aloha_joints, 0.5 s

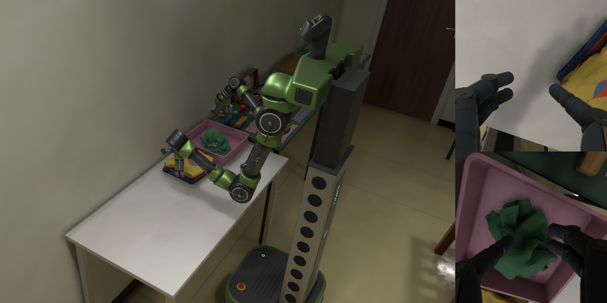R joints 17 21 96 28 -88 138, 613 -333 152, 0 -1 -100, -86 -51 0, 42, tips 0 -30 146, 12 29 147, -12 28 147. L joints 12 7 116 44 -104 128, 498 222 162, 0 -9 -100, 50 -86 8, 45, tips 0 32 146, 12 -30 147, -12 -30 147. Torso joints 629. Base. Camera -415 1513 1328, 39 -74 -55, -86 -51 8
[0.215, 0.120, 2.033, 0.776, -1.812, 2.226, 0.35, 0.000, 0.032, 0.146, 0.012, -0.030, 0.147, -0.012, -0.030, 0.147, 0.304, 0.363, 1.683, 0.494, -1.531, 2.416, 0.33, 0.000, -0.030, 0.146, 0.012, 0.029, 0.147, -0.012, 0.028, 0.147, 0.629, 0.000, 0.000, 0.000]

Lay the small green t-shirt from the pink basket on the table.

[0.215, 0.120, 2.033, 0.776, -1.812, 2.226, 0.35, 0.000, 0.031, 0.146, 0.012, -0.030, 0.147, -0.012, -0.030, 0.147, 0.281, 0.334, 1.578, 0.428, -1.373, 2.363, 0.25, 0.000, -0.025, 0.145, 0.012, 0.024, 0.146, -0.012, 0.024, 0.146, 0.629, 0.000, 0.000, 0.000]
